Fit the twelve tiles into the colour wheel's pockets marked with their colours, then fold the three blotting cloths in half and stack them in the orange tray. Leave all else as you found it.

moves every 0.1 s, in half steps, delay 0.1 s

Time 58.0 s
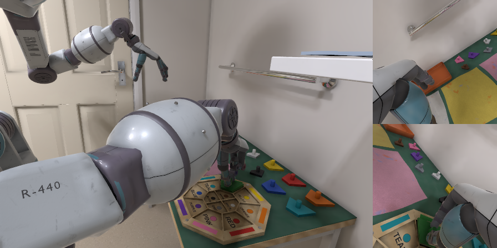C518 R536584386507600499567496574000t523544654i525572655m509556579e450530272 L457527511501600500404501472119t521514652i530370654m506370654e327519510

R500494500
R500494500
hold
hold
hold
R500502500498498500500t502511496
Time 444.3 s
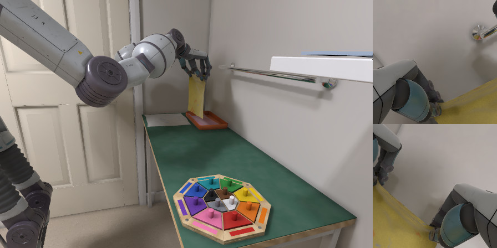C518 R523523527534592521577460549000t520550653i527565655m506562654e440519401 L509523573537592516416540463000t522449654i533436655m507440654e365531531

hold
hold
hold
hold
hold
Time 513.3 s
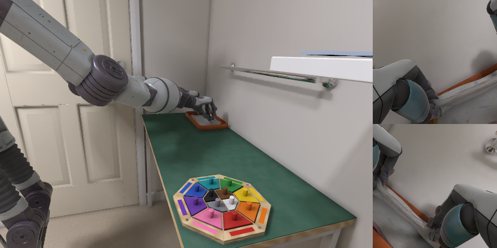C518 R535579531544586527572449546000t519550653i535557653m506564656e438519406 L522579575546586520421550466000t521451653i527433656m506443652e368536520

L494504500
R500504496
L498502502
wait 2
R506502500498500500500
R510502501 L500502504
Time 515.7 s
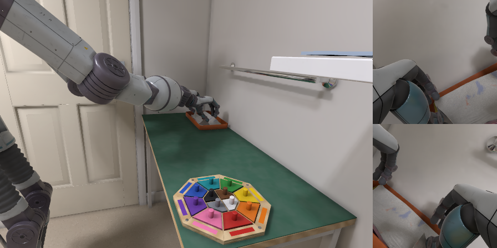C518 R536578531542587526573451547027t522534653i530582654m506581654e440517406 L521578575545587520420550466027t521466653i530418655m506419654e366536521

R471486492e508500471 L473484492498500504500
R469480492498500504500e506502471 L471480492
R469480492e504502474 L469478492498500502500
R469484492496500504500 L467484490496500504500
R471482492 L471480492498500504500
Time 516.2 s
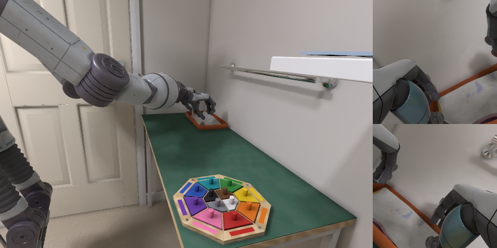C518 R529574529540588525574453548027t522534653i530582654m506581654e441518399 L514574573543588519419547465026t521465653i530419655m506419654e359539521

R471480492496500504500 L473480492498500504500
R469482492 L471482490498500504500
R471480492498500504500 L471480492498500504500
R469480492498500504500 L471478492498500504500
R469478492496500504500 L471478492498500504500
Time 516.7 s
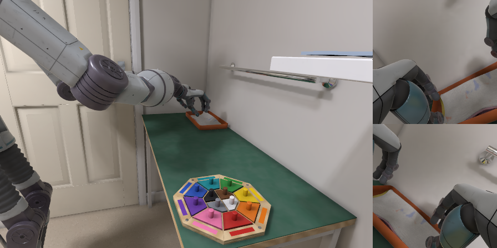C518 R521569527537590523576456548027t522534653i530582654m506581654e442518393 L506569571540590518418544464026t521465653i530419655m506419654e352542521

R473482492496500504500 L473482490498500504500
R481486493 L481484493498500502500
R488492497 L488490497498500502500
R494496500
Re508492497
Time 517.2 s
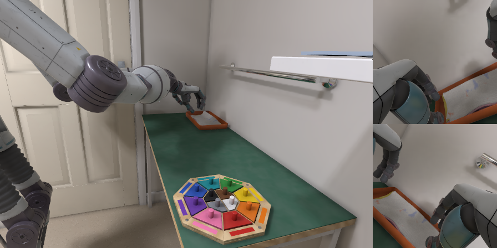C518 R515565525535591521577459549027t522534653i530582654m506581654e442519390 L500564569538591516417541463026t521465653i530419655m506419654e347543522

hold
hold
hold
hold
L500498498
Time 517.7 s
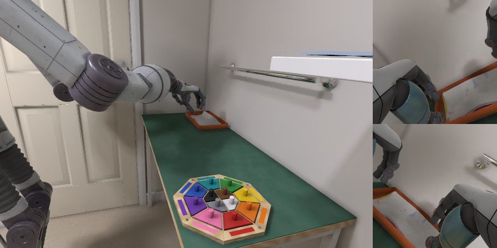C518 R515565525535591521577459549027t522534653i530582654m506581654e443518389 L500564569537591516416541463026t521465653i530419655m506419654e347543522

hold
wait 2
R498498498t500496500i500504500m500504500 L498498500t500504500i500496500m500496500
R498496496498500502500t500492500i500507500m500508500 L496496498t500508500i500493500m500493500
R495492492t500490500i500510500m500511500 L494490496500502502500t500510500i500490500m500490500
R493486490t500489500i500511500m500511500 L492486495498502502500t500511500i500489500m500489500
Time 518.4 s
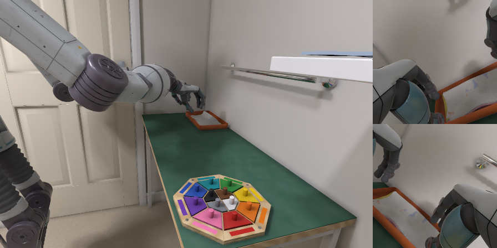C518 R514564525534592521577460549034t522531653i530585654m506585654e443518389 L499564569537591516416541463033t521468653i530415655m506415654e347544522

R489482485498500502500t500489500i500511500m500511500 L489482493498500504500t500511500i500489500m500489500
R487478483498500504500t500488500i500511500m500511500 L487480491498500504500t500512500i500489500m500489500
R487474481498500506500t500488500i500511500m500511500 L485474489498502504500t500512500i500489500m500489500
R484474479496500506500t500488500i500511500m500511500 L483472489498502504500t500512500i500489500m500489500
R484472479t500489500i500511500m500511500 L483472489498502506500t500511500i500489500m500489500
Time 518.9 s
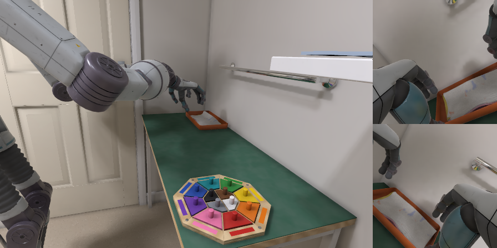C518 R511559521532593520578462550069t521514653i530603655m505603654e444517384 L496559567535593515415538464067t521486653i530398655m506398654e345543523

R482472479496500504500t500489500i500511500m500511500 L481472489496502506500t500511500i500489500m500489500
R484472477496500506500t500489500i500511500m500511500 L481472489496502506500t500511500i500489500m500489500
R484472477t500489500i500511500m500511500 L483472489t500512500i500490500m500489500
R484472479496500504500t500490500m500511500 L483472489498502504500t501509500i500493500m500489500
R482472479496500506500t500490499i500509499m500510500e513484481 L481474489498502506500t501510499i500491499m500489500
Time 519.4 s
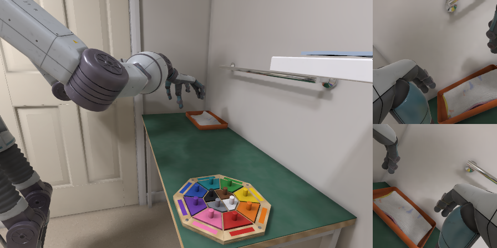C518 R507552515528594518580467551105t521496653i530621655m505620654e446515378 L491551564531594513413533464103t521504653i530380655m505380654e343543526

R484470479496500506500e514482479 L483472489498502506500i500493499
R484472479 L483472487496502506500t500504499
R484476479496500504500 L483474487
R484472477496500506500 L483470489498500504500
R484470479496500506500 L483470491498502506500
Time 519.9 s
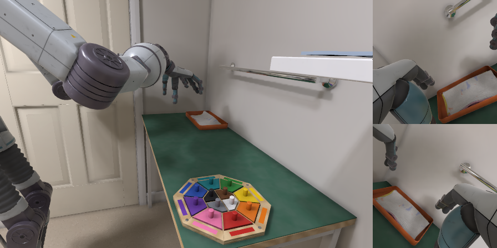C518 R502545509524596515581471551119t521486652i530629654m505630655e449512373 L486544561527596510411529465119t522514652i530372654m505370655e342542528

R482472479 L481472491498502506500
R484472479496500504500 L481474489496502506500
R484474479496500506500 L483474487
R485472481 L485472489498502504500
R487476481496500504500e509484485 L485476491498502506500
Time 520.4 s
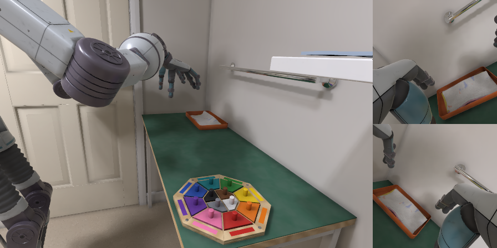C518 R497537503520597513582476552119t521486652i530629654m505630655e450509369 L481537558523597508409524466119t521514652i530373654m505370654e342541530

R489480485e511484489 L487480493
R493484488498500504500 L492484495498500502500
R493494492 L494494496
R498492496 L498492498500500502500
hold
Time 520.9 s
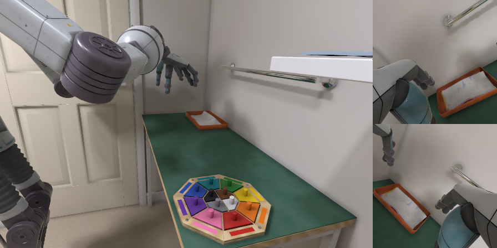C518 R494533499517598511583479553119t521486652i530629654m505630655e452507366 L478532556520598507408521466119t521514652i530373654m505370654e342540532

hold
R500500500
hold
hold
hold
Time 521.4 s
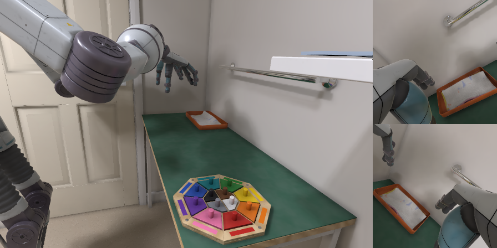C518 R494532499517598511583480553119t521486652i530629654m505630655e452507366 L478532556519598507408521466119t521514652i530373654m505370654e343540532

hold
hold
hold
hold
hold
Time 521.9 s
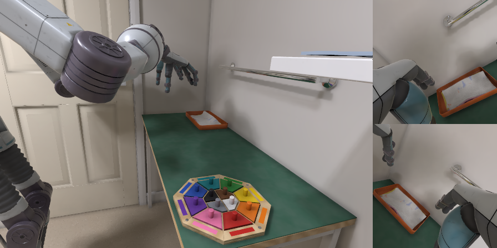C518 R494532499517598511583480553119t521486652i530629654m505630655e452507366 L478532556519598507408521466119t521514652i530373654m505370654e343540532

hold
hold
hold
hold
hold
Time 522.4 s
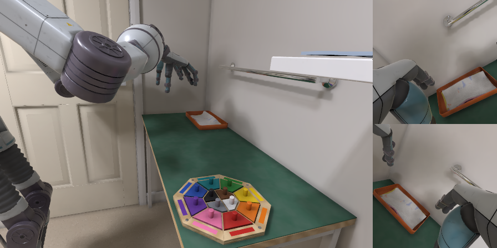C518 R494532499517598511583480553119t521486652i530629654m505630655e452507366 L478532556519598507408521466119t521514652i530373654m505370654e343540532

done
